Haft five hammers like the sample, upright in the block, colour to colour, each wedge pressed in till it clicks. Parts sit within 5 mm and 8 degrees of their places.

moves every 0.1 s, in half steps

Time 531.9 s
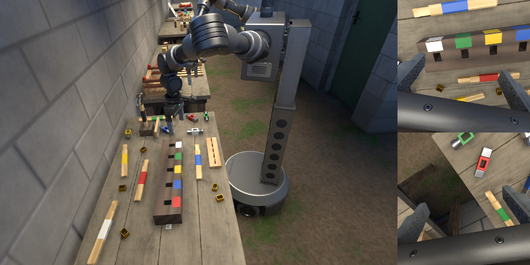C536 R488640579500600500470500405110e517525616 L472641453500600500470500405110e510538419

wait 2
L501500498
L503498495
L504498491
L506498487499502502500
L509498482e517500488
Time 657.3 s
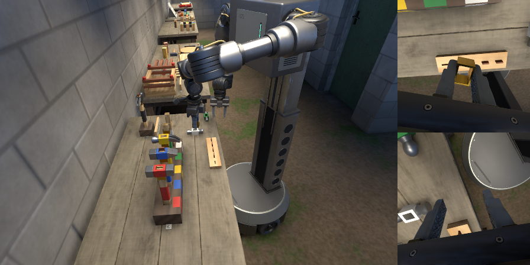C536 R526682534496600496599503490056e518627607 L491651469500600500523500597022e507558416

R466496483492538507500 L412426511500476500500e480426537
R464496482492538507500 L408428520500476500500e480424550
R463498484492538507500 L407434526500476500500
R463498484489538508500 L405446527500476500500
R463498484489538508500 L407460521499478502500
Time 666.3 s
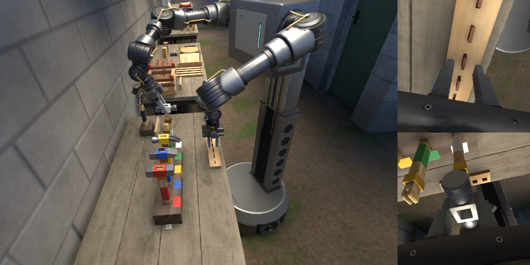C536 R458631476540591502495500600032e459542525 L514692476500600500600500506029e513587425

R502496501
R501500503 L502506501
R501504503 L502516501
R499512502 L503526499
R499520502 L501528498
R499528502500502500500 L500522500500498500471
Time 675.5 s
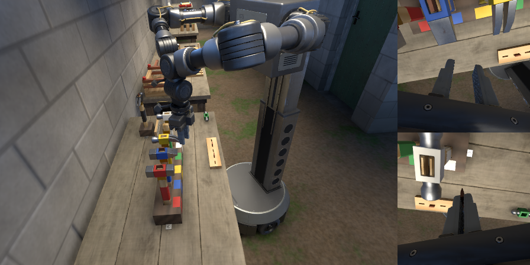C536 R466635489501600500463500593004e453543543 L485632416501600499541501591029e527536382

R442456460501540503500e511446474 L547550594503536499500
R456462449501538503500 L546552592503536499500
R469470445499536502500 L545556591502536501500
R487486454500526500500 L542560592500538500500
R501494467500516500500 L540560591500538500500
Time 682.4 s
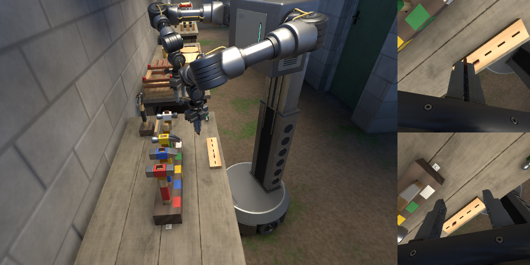C536 R473639517500600500548500588056e450543565 L494656464500600501572500569004e509560412

R554552589501540498500 L448440452500460500500e506450470
R555554587501540498500 L447442449500460500500
R553556584500540500500 L445444449500460500500
R553558582502540501500e514574562 L445446449500460500500e503444484
R553562582502540501500e519576565 L443444448498460499500e502440492
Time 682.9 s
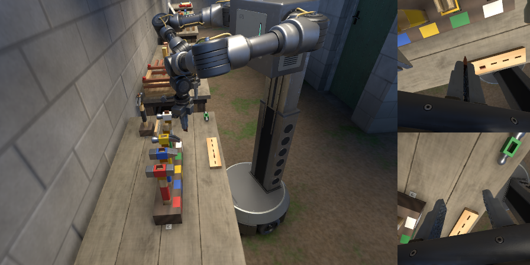C536 R488654539500600500576500565056e452559581 L479641452500600501542499591004e510548405

R553566579500538500500e527572569 L445446449498460499500e503450495
R553570577500540500500 L445448449500460500500e504450497
R552574572500540500500 L445452444500460500500e504456497
R546580565500540500500 L448462439499462502500e503474499
R541586558500538500500 L457478439499466502500e504488497
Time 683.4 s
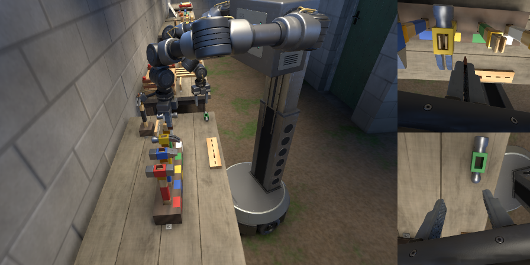C536 R500670556500600500593500537056e462577600 L466629439500600501511499599004e511536404

R534592548500538500500 L468492451500474500500e501498498
R524588536500536500500 L481500466500484500500e502502496
R514570522500526500500 L493504483e501504498
R507546508498518499500
R502522501 L501500498500498500500
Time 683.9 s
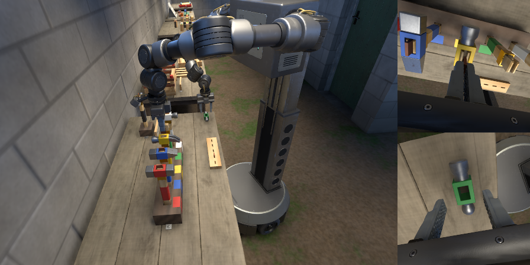C536 R507692566500600501600500508056e473589611 L460628430500600501495499600004e512536404

hold
L500500500
R501498498
hold
R500504500 L499504502
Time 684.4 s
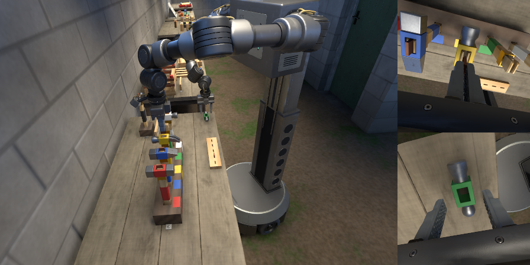C536 R507693566500600500600500507056e473589612 L460628430500600501494499600004e511536404

R500514500 L498508504498502499500
R501528498 L498516504
R503542499499500502500 L498520504
R502544501 L499526502
R500534500 L500528500
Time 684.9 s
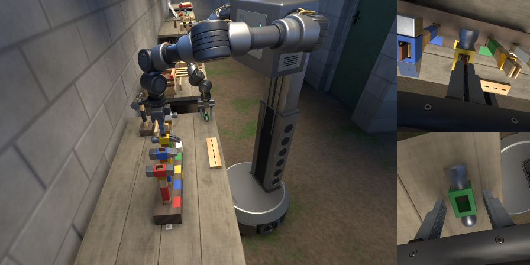C536 R507701566500600500600500506056e476594611 L460632431500600500495500600004e510539406

R498520499500500500460 L500528500
R501510498500500500460 L500526500
R500504500500500500460 L500522500
R500502500500500500463 L503526499
L501528498
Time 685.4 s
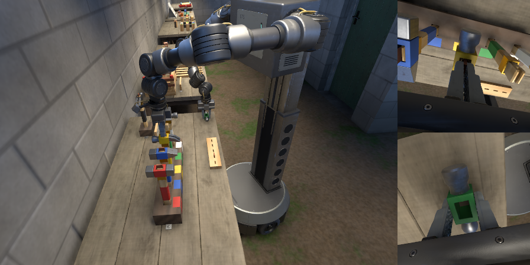C536 R507704566499600500600501506032e476595610 L460635431499600500495500600004e510542406

hold
L501522498
L502514496
L502504496
L501494498
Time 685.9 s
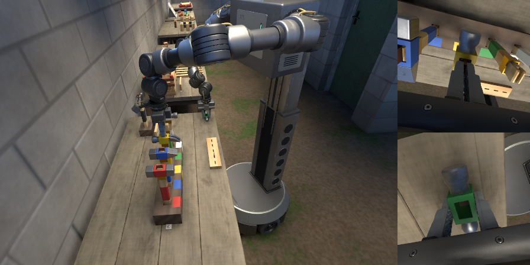C536 R507704566500600500600500506032e476595611 L460635431500600500495500600004e510542406

L500488500
hold
hold
hold
hold
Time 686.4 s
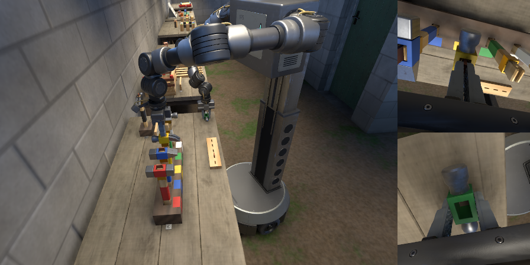C536 R507704566500600500600500506032e476595611 L460634431500600500495500600004e510541406

hold
L502500501
R500500500 L502504501
R499490497500498500500 L502506501
R497474492500494500500 L500504500
R488446479500488500500e473470482 L503506499
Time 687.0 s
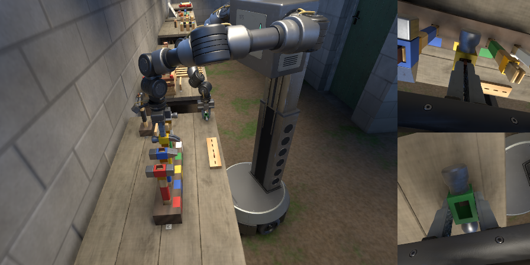C536 R507702566500600500600500508032e476594611 L460635431500600500495500600004e510542406

R478422463502480501500 L503506499500500500519
R466412441502472501500
R461414430500466500500 L501504498
R457418423500466500500
R458420422502466501500e442446400 L501496498
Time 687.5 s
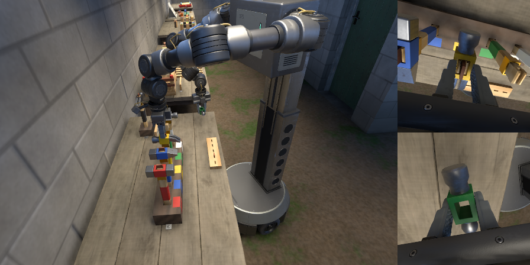C536 R498681551500600500595500532032e463584596 L460636431500600500495500600023e510542406

R457420419502464501500e448440397 L503488499
R458420417502464501500e455434405 L506478501500502500506
R457422415500464500500e466432414 L523466502500510500500
R457424415500466500500e473430422 L543458508500518500500
R457426415500466500500e480430428 L567468508500528500500
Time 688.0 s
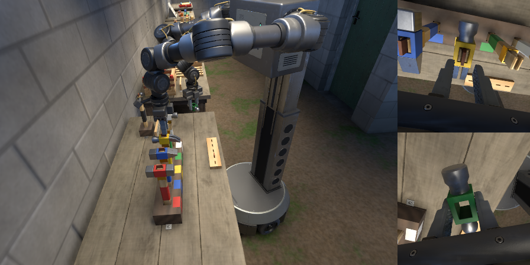C536 R487662530500600500580500560032e453567573 L464629431500600500501500600029e512537402

R459426415500466500500e486432433 L585486508500536500500
R462428414499466502500e490428435 L592510507501540498500
R461428412499466502500e495414428 L590522511501540498500
R461430412500464500500e501414425 L588534516501540498500
R459430411500464500500e507426435 L584540519500540500500e511512483
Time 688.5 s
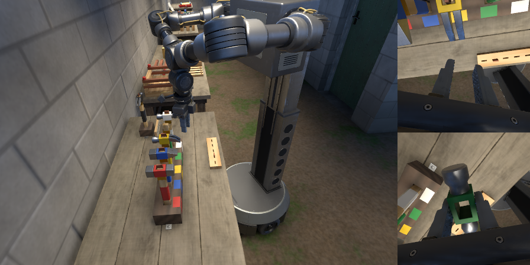C536 R478646510500600500561500580032e450548555 L484631433500600499531501595029e519535391

R461432412500466500500e512440439 L578548523500540500500e506532487
R462432410499468502500e515446438 L573554529501540498500
R464434409499466502500e521450435 L566560534501540498500
R464436405499466502500e524452432 L558562537500540500500
R466444401499466502500e531460424 L553570542500542500500
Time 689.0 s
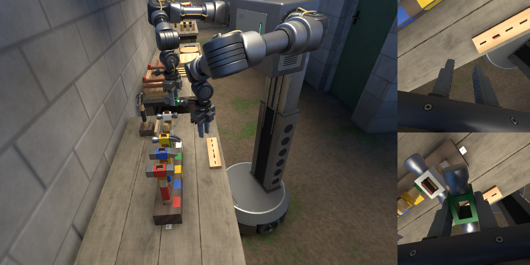C536 R467627484500600501530500595032e455534538 L504646441500600499566500575029e518546392

R466450401499466502500e537462420 L543568543500540500500
R470468398500466500500e543480412 L539572548501540498500
R472488397500466500500e550496407 L532574549500540500500
R483522412499472502500e548522412 L523576549500540500500
R491550431499478502500e539544430 L518580549500540500500
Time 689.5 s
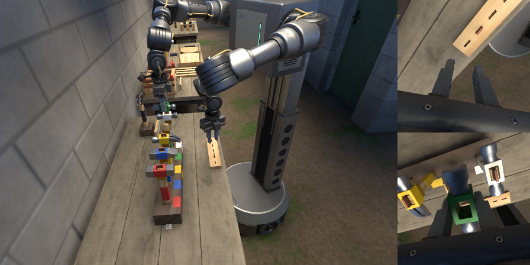C536 R459621461500600501504499600032e466531516 L513663452500600499587500550029e514563402

R500554460499486502500 L512580548502540501500
R503542481 L508580544502540501500
R502522496 L503580535500538500500
L501580525500536500500e517574528
L500560513499528502500e521560512
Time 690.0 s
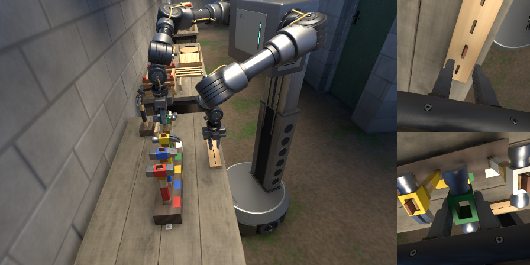C536 R459632453499600500495500600032e470539509 L515686463501600500599500513029e514580414

L503538504502518501500e513534504
L499518502502508501500e505512504
hold
hold
hold
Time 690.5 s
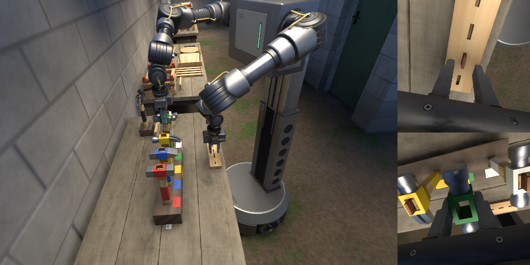C536 R459632453499600500495500600032e470539509 L515692464500600500600500505029e516585414

hold
R500502500500498500500 L500510500
R499508502 L502522501e514526498
R499516502500498500500 L501528503e519534498
R499524502 L502524501499498502471e519530498
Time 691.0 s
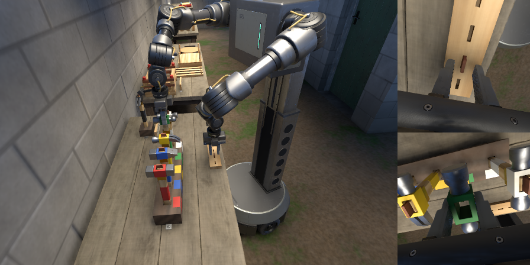C536 R459633453499600500494500600032e470540509 L515695464500600500600500505029e518589414

R501534503 L502516501
R501538503 L502508501
R502534501 L499502502
R500524500
R500510500
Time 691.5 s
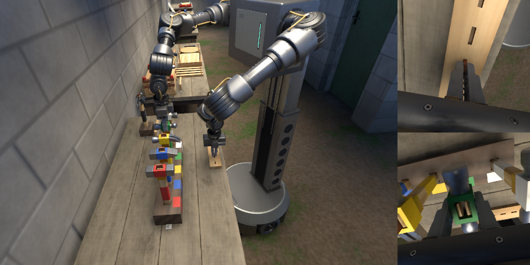C536 R459642453500600500494500600032e470546508 L515698464499600500600501506004e519591414

R502504501500500500518 L502498501
R502502501 L502488501
L499474502500498500500
R500500500 L496452505501490498500
L491432509501482498500
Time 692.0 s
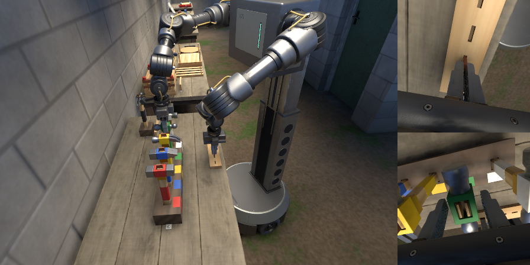C536 R459643453500600500494500600050e470547508 L515694464499600500600501507004e518588413

R500490500 L484422510500472500500
R499478502 L477418511500466500500
R495458506 L469418509500462500500
R488444512 L463418507498460499500
R471438528 L459418502498458499500e474434503
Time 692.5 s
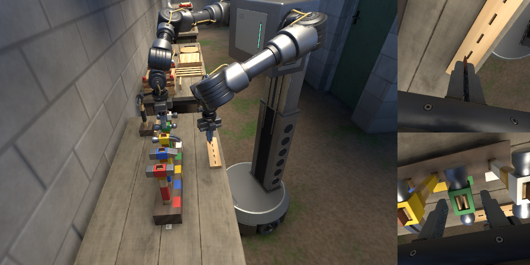C536 R458637454499600500494500600050e469541510 L509674467499600500594500535004e513576412

R454446549 L457420501500460500500e472420507
R442458565 L455422500500460500500e478422505
R435470577 L454424498500460500500e483422503
R435480586 L452426494501460498500e487418500
R441484589 L450426493501460498500
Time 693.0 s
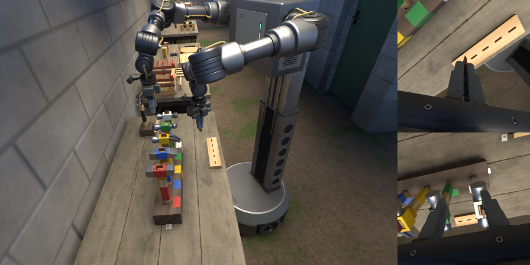C536 R443626471499600500494500600050e460533526 L496651466500600500573500568004e507556413

R445486594 L448426492500460500500e495432502
R449484595 L447428490500460500500
R456488599 L444430491500460500500e497430510
R462488601 L442432487500460500500
R469492596 L439436484500462500500e501434512
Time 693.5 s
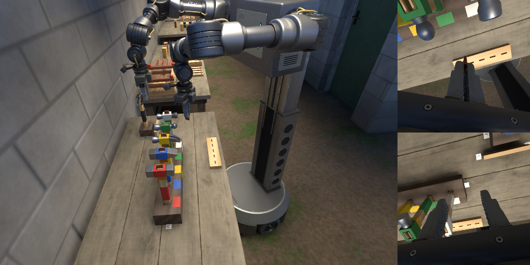C536 R431622496499600500494500600050e453528549 L482633464500600500543500590004e507539414

R475498588500500500500 L436444480500460500500e501444516
R482502565 L430452475499460502500e499466515
R487502540 L429466472499460502500e497486516
R494502517 L434494466500462500500
L443518466500466500500
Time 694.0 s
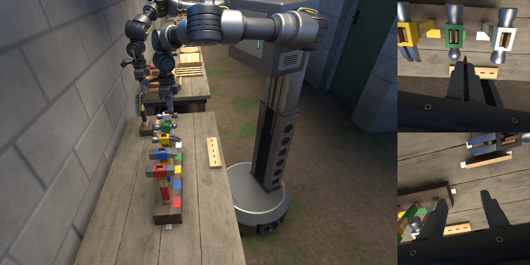C536 R427622511499600500494500600050e451528562 L466622459500600500513500599004e506531418

L460528472499472502500
L479524483499482502500
L492512494
L498504499500498500500
L502500501
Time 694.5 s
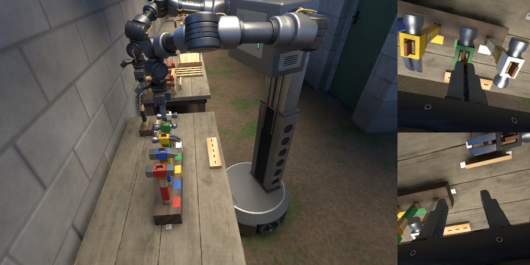C536 R427622511499600500494500600050e451528562 L459627454500600500495500600004e505536420

hold
hold
L498506499
L498512499
L501520498501500498500
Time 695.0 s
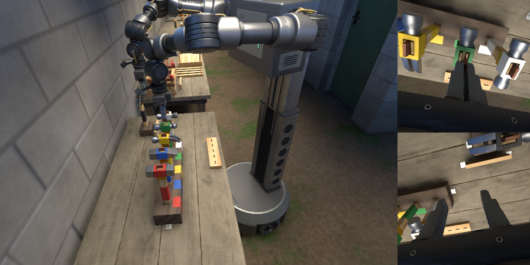C536 R427622511499600500494500600050e451528562 L459629454500600500495500600004e505537420

L501524498
L501528498
L500530500
L500528500
L500524500
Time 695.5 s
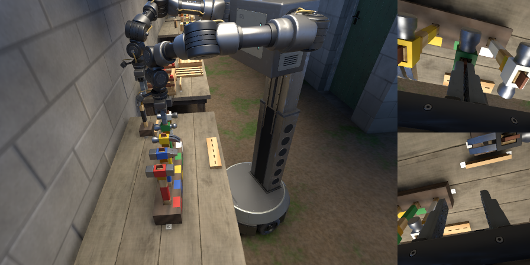C536 R427622511499600500494500600050e451528562 L459635453501600500495500600004e504541421

L502522501
L502526501
hold
hold
L501518498
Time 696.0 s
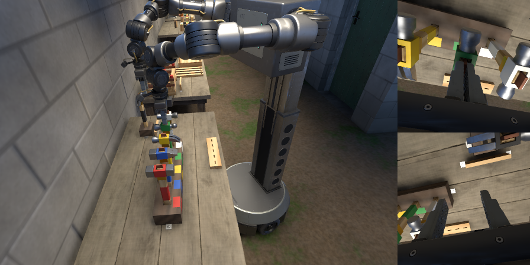C536 R427622511499600500494500600050e451528562 L459635454500600500495500600004e504542421

L501508498
L501498498
L501490498
L500488500
L502488501
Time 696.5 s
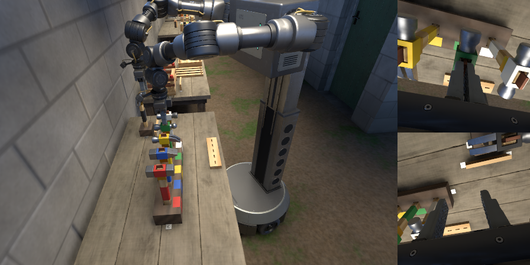C536 R426623511500600500494500600050e452528562 L458635453501600500495500600004e504541421

hold
hold
hold
hold
L500500500
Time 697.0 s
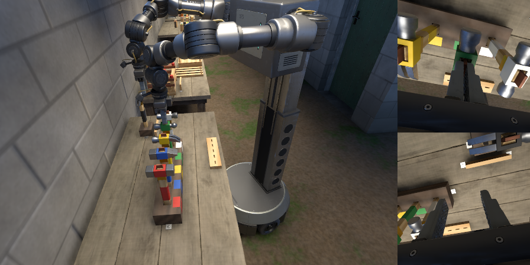C536 R426622511500600500494500600050e452528562 L459634453501600500495500600004e504541421

L502504501
L502506501
L502504501
L502506501
L500506500500502500519
